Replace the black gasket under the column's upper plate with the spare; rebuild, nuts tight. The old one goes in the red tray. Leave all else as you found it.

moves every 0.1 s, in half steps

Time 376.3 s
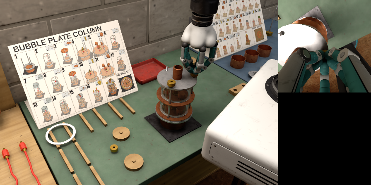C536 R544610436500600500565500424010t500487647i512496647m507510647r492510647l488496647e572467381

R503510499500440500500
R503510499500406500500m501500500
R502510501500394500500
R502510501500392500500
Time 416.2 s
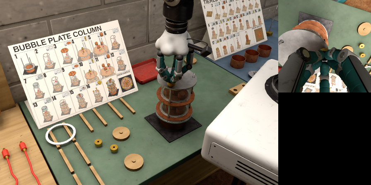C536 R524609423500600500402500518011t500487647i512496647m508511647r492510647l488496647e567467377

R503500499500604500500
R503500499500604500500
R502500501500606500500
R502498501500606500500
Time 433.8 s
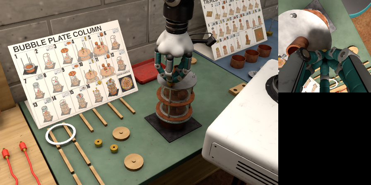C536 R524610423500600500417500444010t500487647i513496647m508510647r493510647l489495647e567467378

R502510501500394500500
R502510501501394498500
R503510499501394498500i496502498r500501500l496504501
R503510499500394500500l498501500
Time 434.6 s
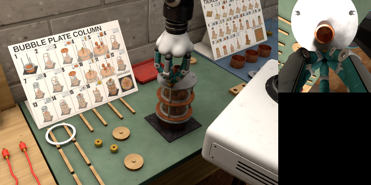C536 R524610423500600501517501401010t500487647i513496647m507510646r492510646l488497646e567467377

Rr501501501
R502508501m502502502r501502501l499499501
R502504501t500496500i499500498m504506502r498505501l496498501
R502496501t500493500i503498498m507510501r496509501l493497500
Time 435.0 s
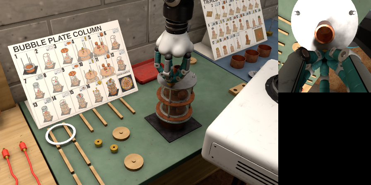C536 R524610423500600500517500401011t500486647i513496646m507511646r492511646l488496646e567467377

R503492499t500490500i509497499m510514501r493513501l490496501
R503494499t500491500i511496501m508510500r493509500l491497500
Ri509497502m503503500r496504500
Rt500498500r499500500
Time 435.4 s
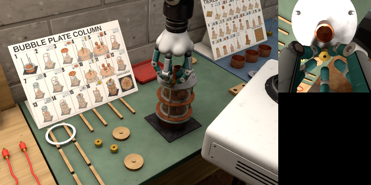C536 R524609423500600500517500401036t500475647i523492646m516522647r485522647l477492646e568467377

hold
hold
R502502501m499499500
R502504501
R503508499
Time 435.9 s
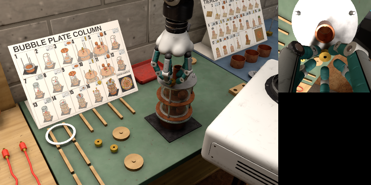C536 R524609423500600500517500401035t500475647i524492646m515521647r485521647l476492647e567467377

R503514499
R503514499
R502512501
R502508501
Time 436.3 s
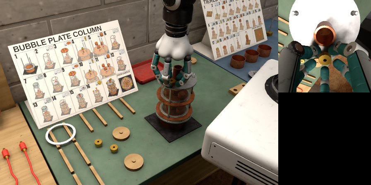C536 R524612423500600500517500401034t500475647i524492646m515520647r485521647l476492647e565468379

R502506501
hold
hold
R503498499
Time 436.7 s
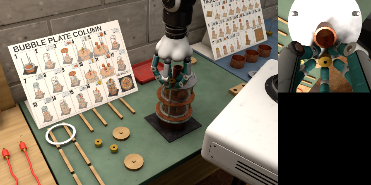C536 R524613423500600500517500401034t500475647i524492646m515520647r485521647l476492647e565468380

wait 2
Rm499499500r500499500
Rt500504500i497501500m497496500r502496500l503501500
Rt500505500i496502500m497495500r503495500l504502500
Rt500505500i495502500m496495500r503495500l505502500
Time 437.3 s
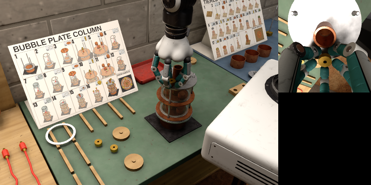C536 R524613423500600500517500401028t500478647i522493647m513518647r487518647l478493647e565468380

Rt500505500i495502500m496495499r504495499l505502500
Rt500505500i495501500m496495499r504495499l505502500
Rt500501500i495502500m499499499r501499499l505502500
Rt500503498i496501498m497495497r503496498l503501498
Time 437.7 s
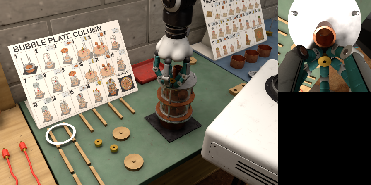C536 R524613423500600500517500401022t500481648i518494648m511515648r489516648l482494648e565468380

Rt500506496i492503495m494491494r506492495l508502495
Rt500508496i491503494m493490494r507490494l509503494
Rt500507497
Rr506492495
hold
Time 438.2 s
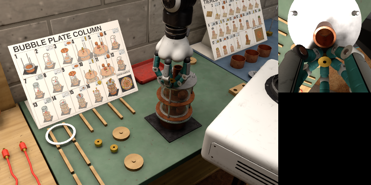C536 R524613423500600500517500401021t500482647i518495646m511515647r489515647l483494646e565468380

hold
R502490501
R502478501
R502454501
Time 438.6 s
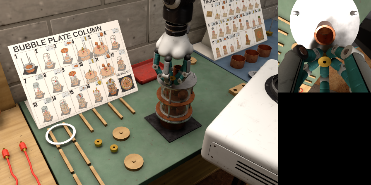C536 R524610423500600500517500401021t500482647i518495646m511515647r489515647l483494646e566467378

R504434509500506500500
R510430532500520500500
R516440560500532500500
R519476584500538500500
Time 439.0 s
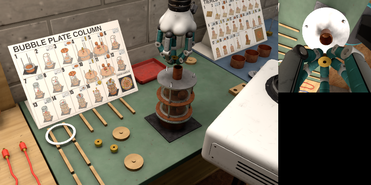C536 R526597430500600501504501400021t500482647i518495646m511515647r489515647l483494646e573465372

R520514596498540499500
R521538599498540499500
R521544599500540500500
R521544597503540499500
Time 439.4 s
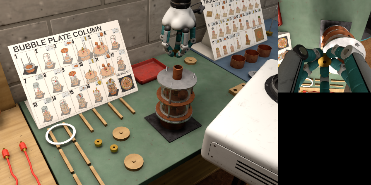C536 R530603451500600499474499404021t500482647i518495646m511515647r489515647l483494646e567470388

R522544595503540499500
R522544595503540499500
R521544597502540501500
R521542597502540501500
